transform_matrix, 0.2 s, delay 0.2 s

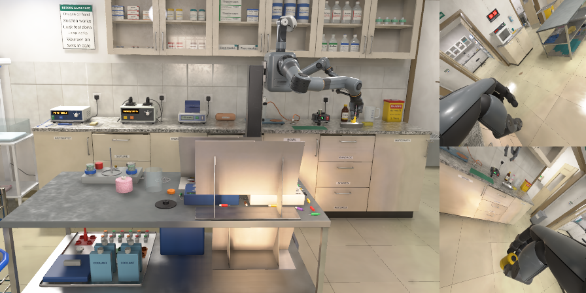R 460 -274 320, 0 -1 -100, 61 79 0, 19, tips 17 27 123, 25 63 125, 6 62 124, -14 43 56. L 517 291 432, 1 0 -100, -95 30 -1, 12, tips 17 -27 123, 25 -66 125, 6 -44 75, -13 -40 67. Base. Camera -335 -2436 656, 0 97 -24, 100 0 2
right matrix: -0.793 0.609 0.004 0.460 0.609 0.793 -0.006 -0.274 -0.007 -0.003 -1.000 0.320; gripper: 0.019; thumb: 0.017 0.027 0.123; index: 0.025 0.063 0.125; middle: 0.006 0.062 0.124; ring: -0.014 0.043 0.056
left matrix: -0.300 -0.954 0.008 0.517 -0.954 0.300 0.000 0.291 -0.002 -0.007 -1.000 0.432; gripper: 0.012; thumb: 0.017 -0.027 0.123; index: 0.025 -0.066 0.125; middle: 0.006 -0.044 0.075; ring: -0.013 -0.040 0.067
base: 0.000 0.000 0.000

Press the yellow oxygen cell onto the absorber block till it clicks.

right matrix: -0.793 0.609 0.003 0.461 0.609 0.793 -0.004 -0.277 -0.005 -0.001 -1.000 0.318; gripper: 0.004; thumb: 0.021 0.047 0.117; index: 0.024 0.050 0.121; middle: 0.006 0.055 0.122; ring: -0.013 0.043 0.056
left matrix: -0.300 -0.954 0.007 0.519 -0.954 0.300 0.003 0.288 -0.005 -0.005 -1.000 0.432; middle: 0.006 -0.044 0.074; ring: -0.013 -0.040 0.066
base: -0.086 -0.007 0.163
